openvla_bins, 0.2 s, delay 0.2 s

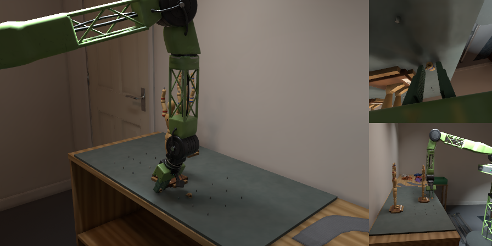R -99 258 1363, -39 75 54, -67 17 -72, 26. Base. Camera 1487, 1 -96 -28

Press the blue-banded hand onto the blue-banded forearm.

130 123 124 101 137 101 81 128 128 128
